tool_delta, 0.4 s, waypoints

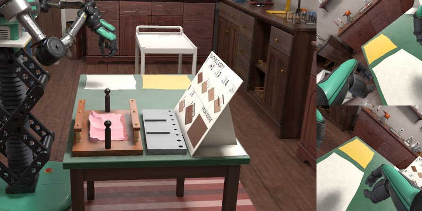R -224 474 1985, -4 100 3, 99 3 12, 12, tips 13 28 124, 21 55 126, 4 55 126, -10 38 59, -21 37 55. L -247 475 2184, -3 100 -5, -99 -4 -11, 12, tips 11 -27 124, 21 -54 125, 4 -54 125, -10 -38 58, -21 -37 55. Base. Camera 1406, 1 34 94, 100 -3 0

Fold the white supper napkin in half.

R498500500500500500501t500500500m500500500r500500500l501500500 L502499500500500500499t500500500i500501500m500500500r500500501l501500500 B500514500
